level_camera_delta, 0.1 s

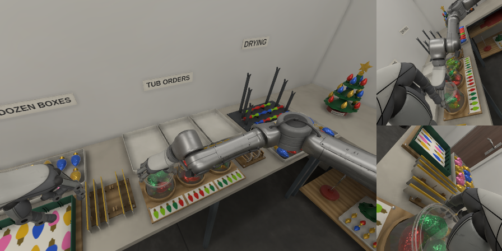R -106 591 417, -5 97 24, -99 -1 -15, 104, tips 8 -13 131, 25 120 130, 7 117 133, -11 116 131. L -258 371 184, 11 99 13, -65 17 -74, 28, tips 14 -21 134, 17 -81 136, 7 -47 80, -11 -44 71. Base. Camera 685, 1 62 78, 100 -2 0

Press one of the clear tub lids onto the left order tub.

R500510500500500500497t493518501i497479506m500492501r503486503 L500500500500500500500t499500500m500500499r500500500 B500500500
